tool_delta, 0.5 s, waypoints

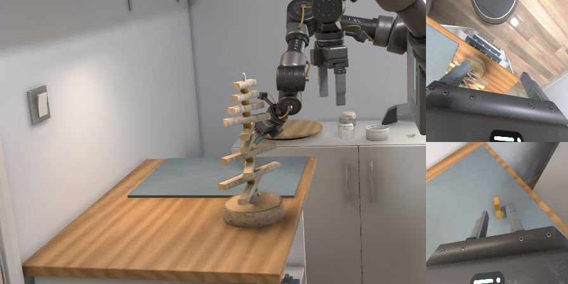R 86 519 2042, -57 71 42, 60 0 80, 39. L 259 289 1523, 0 100 1, 16 1 -99, 110. Base. Camera 611, -2 24 97, 100 8 0

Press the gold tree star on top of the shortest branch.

R493501544500500500500 L500499500 B500500500
